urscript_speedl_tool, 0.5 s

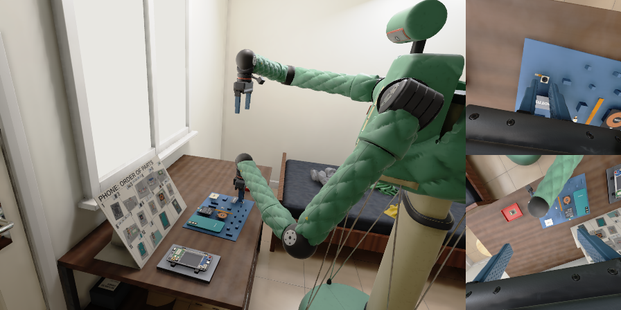R 57 216 1157, 0 100 0, -41 0 -91, 110. L 86 688 1162, 0 100 0, -31 0 -95, 20. Camera 720, 2 36 93, 100 -6 0

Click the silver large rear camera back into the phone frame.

speedl(in_tool([0.000, 0.001, 0.000, 0.00, 0.00, 0.00]), a=5) # right
rq_move(0) # right
speedl(in_tool([0.000, 0.000, 0.011, 0.00, 0.00, 0.00]), a=5) # left
rq_move(209) # left
